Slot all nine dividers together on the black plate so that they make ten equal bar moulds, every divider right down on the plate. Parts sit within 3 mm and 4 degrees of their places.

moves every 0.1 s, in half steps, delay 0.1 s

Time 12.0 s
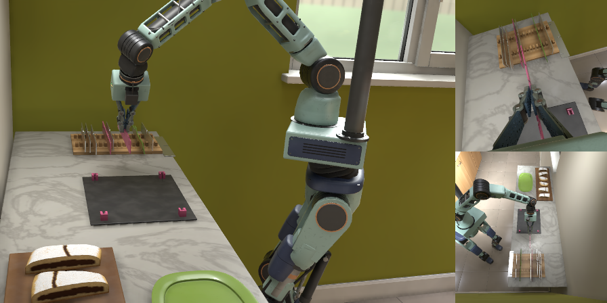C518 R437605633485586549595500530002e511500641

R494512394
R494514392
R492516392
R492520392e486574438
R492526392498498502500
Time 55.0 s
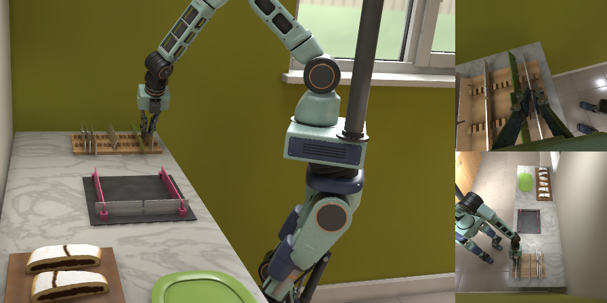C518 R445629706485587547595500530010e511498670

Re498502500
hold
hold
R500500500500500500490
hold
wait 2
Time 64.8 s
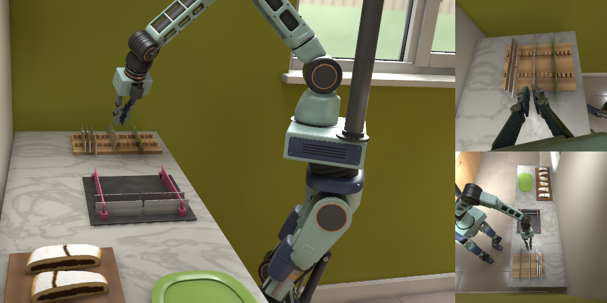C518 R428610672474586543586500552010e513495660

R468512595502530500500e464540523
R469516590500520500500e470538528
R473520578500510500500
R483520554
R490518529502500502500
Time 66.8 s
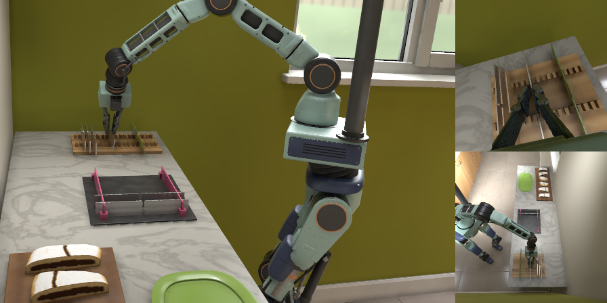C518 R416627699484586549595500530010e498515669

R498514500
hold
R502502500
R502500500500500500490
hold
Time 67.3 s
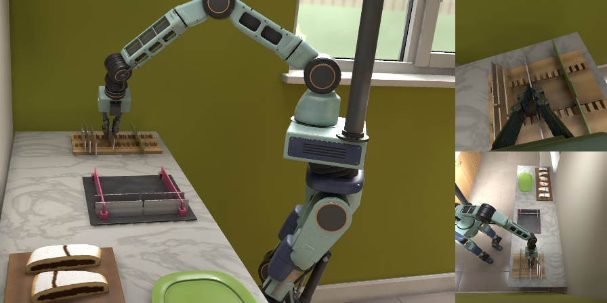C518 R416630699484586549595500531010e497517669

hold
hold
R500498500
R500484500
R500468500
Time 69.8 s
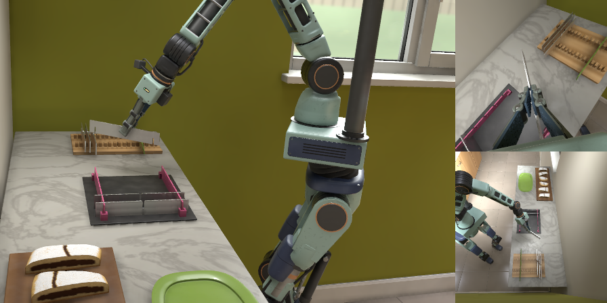C518 R441607630450585515529500596002e528484653

R529510418498462500500
R531510421500462500500
R529512420500462500500
R530514416500462500500
R533520413500464500500
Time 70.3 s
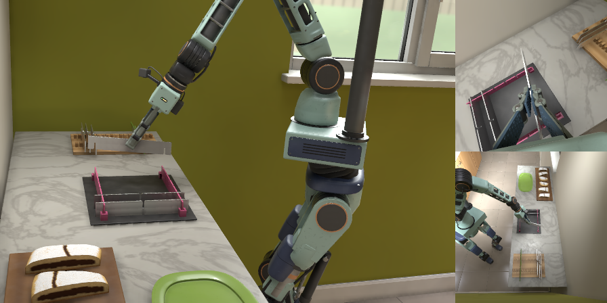C518 R449609608448586497494500600002e530483649

R535524411500468500500
R532532415500478500500
R525536428498488500500
R516534454
R508526479
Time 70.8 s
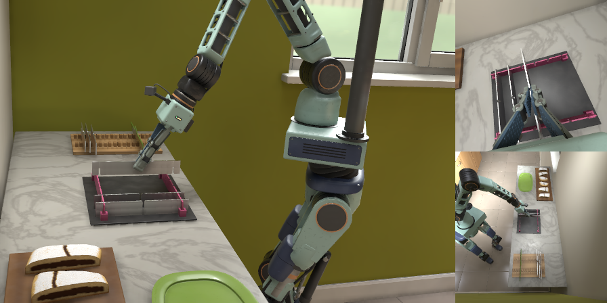C518 R458617585451586485470500595002e525488641

R503514495
hold
hold
hold
hold
R502504500
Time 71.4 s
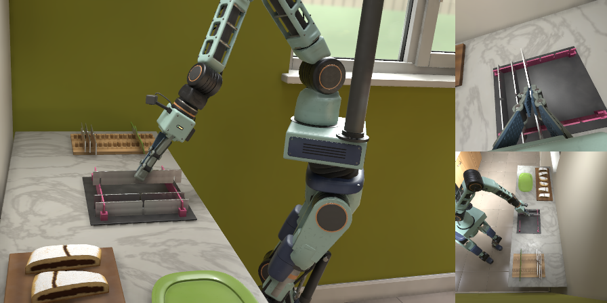C518 R459620583451586484469500595002e523490639

R504510503500500498500
R504516503
R500516500
R498518500
R498520500
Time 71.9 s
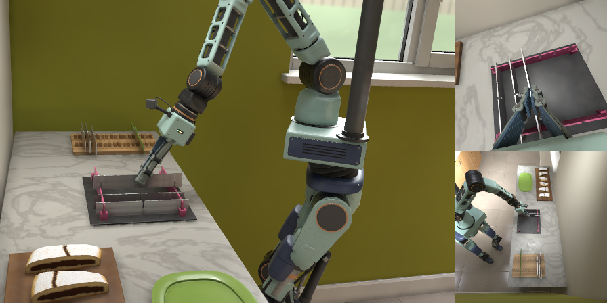C518 R459623583451586484469501595002e521491638

R498522500
R498522500
R496520499
R496520499
R496520499
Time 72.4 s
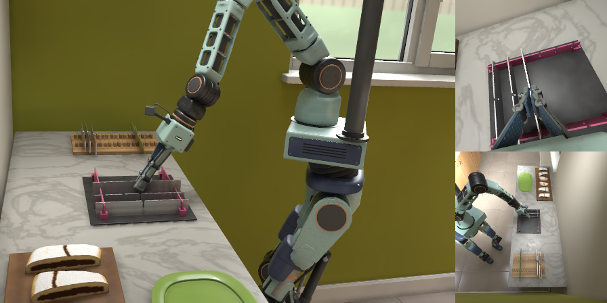C518 R458628583451586484469501595002e518494637

R498518500
R500522500
R500524500
R500518500
hold
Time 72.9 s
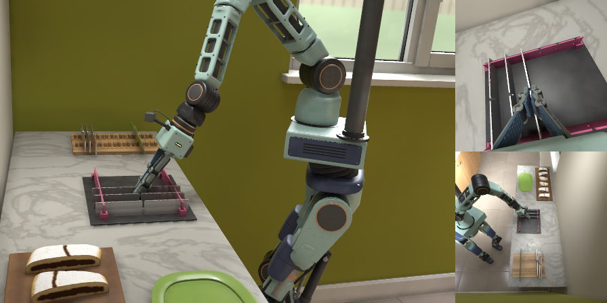C518 R458631583451586484469501595002e516497636

hold
R500508500
R500502500500500498510
R500500500500500498504
hold
hold
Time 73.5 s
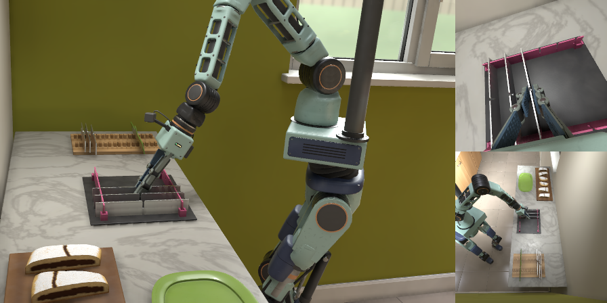C518 R458631582451586484469501595016e516497636

R500496500
R500486500
R500472500
R500456500
R499444506
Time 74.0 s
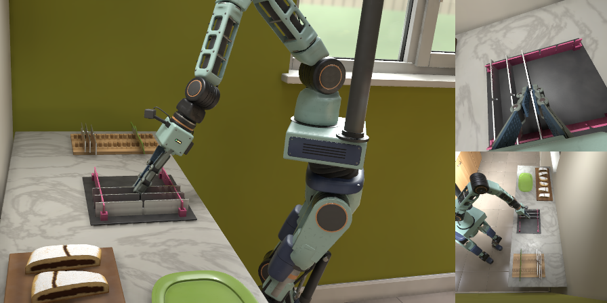C518 R458628583451586484469501595010e518495636

R486440528500504500500
R470444555500510500503
R460458573500520500503
R459474579500530500503
R459484577500536500496
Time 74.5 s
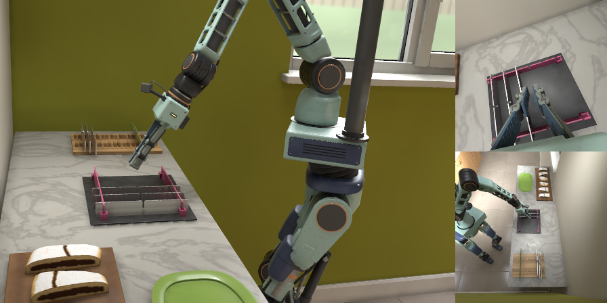C518 R453614593450586487477501597013e526486644

R462488572500536500500
R465490570500538500500
R465492570502538500500
R465494570502536500500
R463494570500536500500
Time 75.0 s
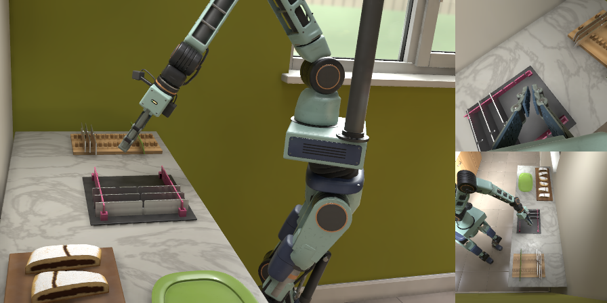C518 R443611612449586505511501599008e525486648

R463494570500538502500
R463496570502538502500
R465498570502536500500
R464498572500536500500
R465498570500536500500
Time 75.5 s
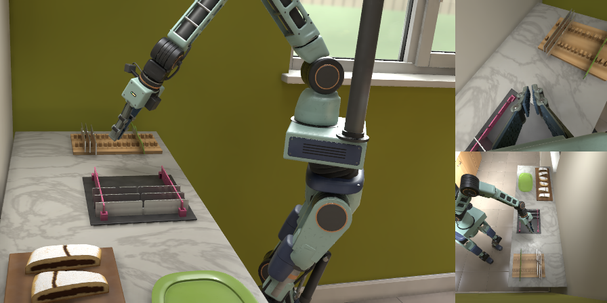C518 R433609631454586522544500590008e520489651

R463498570500536500500
R465502568502536500500
R465502570502538502500e471528500
R463502570500538502500e469530502
R463502568500536500500
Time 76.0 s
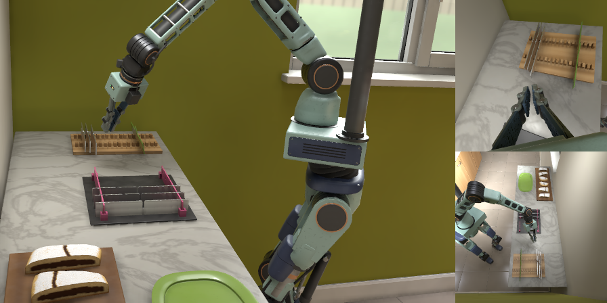C518 R423609651464586537572500569008e513496653

R465504570502534500500
R465506568502534502500
R462508574500536502500
R459512579500534500500
R461518578502522500500
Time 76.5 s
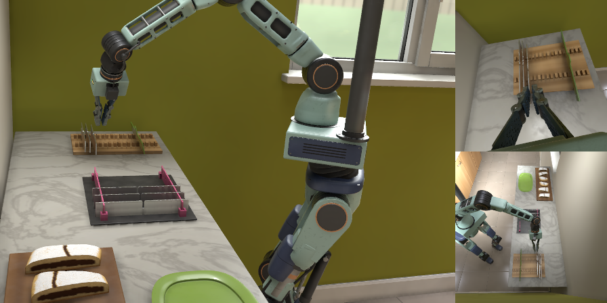C518 R413611670479586547591500541008e503507657

R465522568502512502500
R476522546
R487518524
R494510507
R498502502500500500500
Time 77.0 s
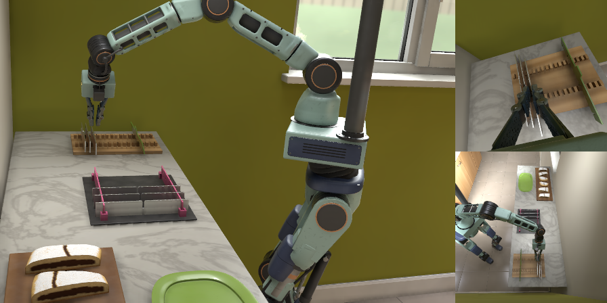C518 R406616685484586549595500530008e496518662

R500500500
hold
R500504500
R498518500
R498534500502500500500
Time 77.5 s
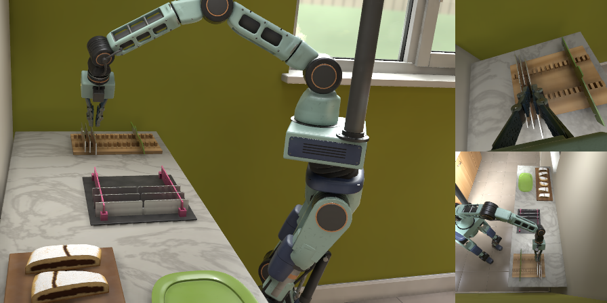C518 R406617685484586549595500530008e496519662

R498534500
R498524500
R500512500500500500500
R502510500
R500512500
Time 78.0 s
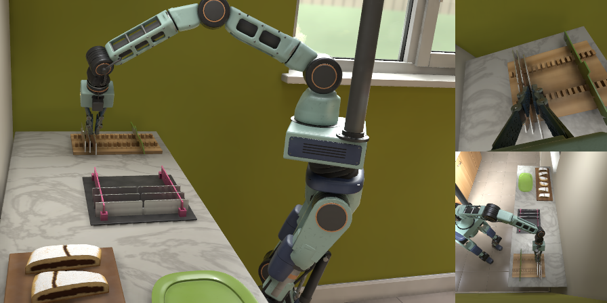C518 R405624685484585550595500530008e494523662

R500516500
R500512500
hold
hold
R500500500500500500492
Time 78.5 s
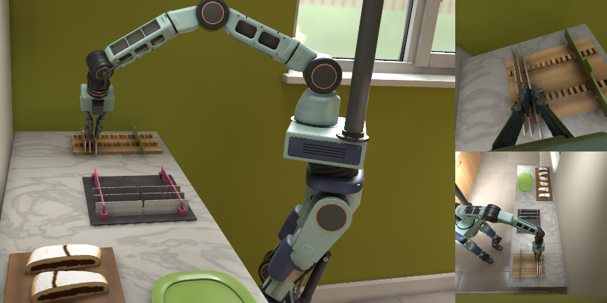C518 R405626685484585550595500530008e493524662

hold
hold
hold
R500498500
R500486500
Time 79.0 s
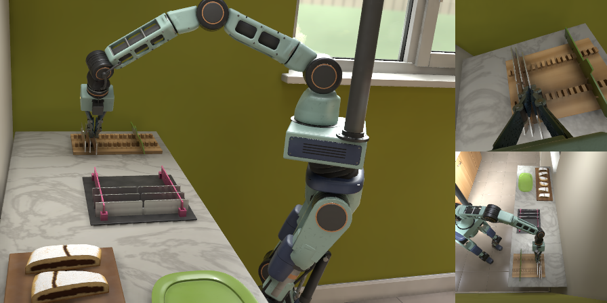C518 R405626685484585550595500530002e493524662

R500468500e507484495
R502450500e513472497
R503438495e515468499
R515432477500498498500e522456492
R526434452500494498500
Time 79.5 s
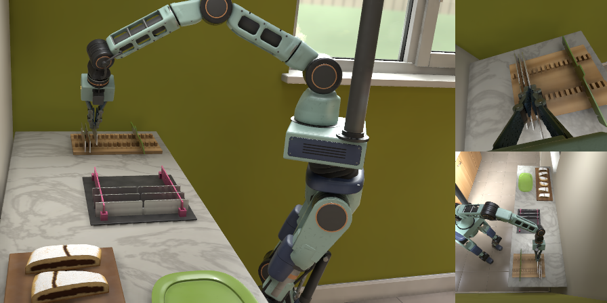C518 R406617685484585550595500530002e496519661

R536446434500482500500
R540466429500472500500
R539480433500466500500
R534486434500464498500
R534490438498464498500
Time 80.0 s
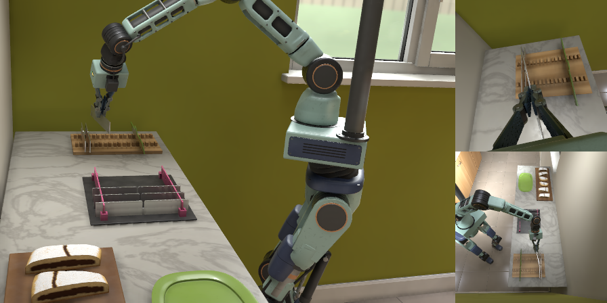C518 R415604668474585546587500548002e507502657

R534494438498464498500
R533494440500464500500
R534496438500464500500
R534496436498464498500
R534498436500464498500
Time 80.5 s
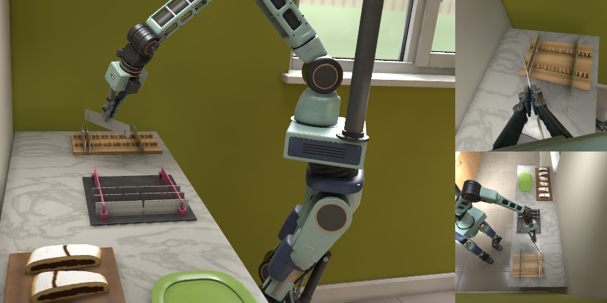C518 R424602651460585535566500575002e517491656

R534500438500462500500e533476489
R534502436500462500500
R534502438498464500500
R534504436498464498500
R536506438500464498500
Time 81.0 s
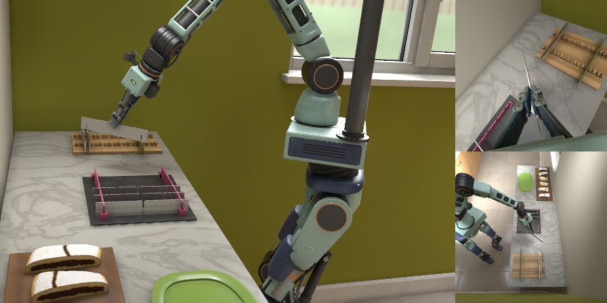C518 R433602634451585519536500593002e526485654

R534506438500464500500
R534508438500464500500
R534510436500462500500
R534512436500462500500
R536514438498464498500
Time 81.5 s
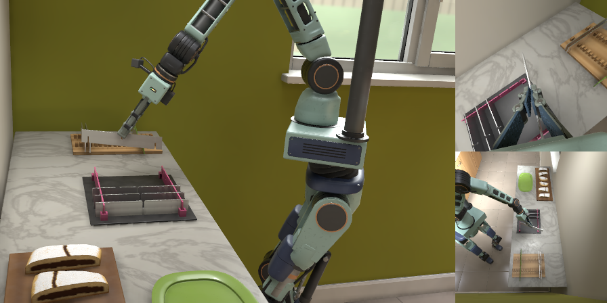C518 R442604617448585501502500600002e530483653

R537518432500464498500
R540524429500466500500
R539534431500474500500
R533540440498486500500
R521536459
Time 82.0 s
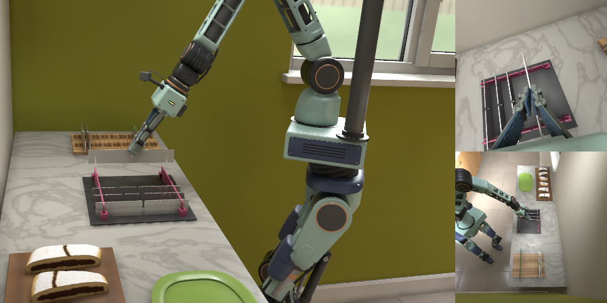C518 R452610599450585486472500596002e529484649

R510528484500498500500
R503514496
hold
hold
R502506500500502500500
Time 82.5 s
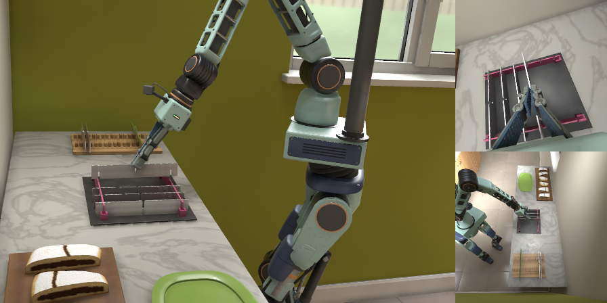C518 R455616593451585484469500595002e526486645

R502512502502504502500
R502516502
R502516500
R500518500
R498520500
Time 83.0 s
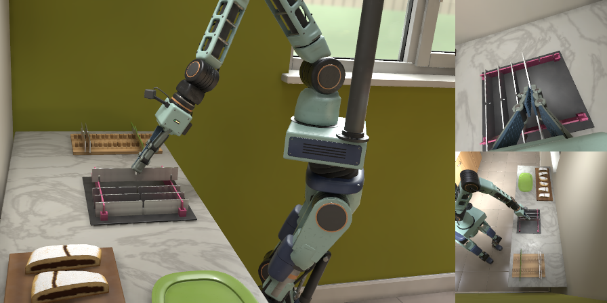C518 R456619594449585485471499596002e524488643

R498522500
R498524500500500498500
R496524499
R496522499
R496518499
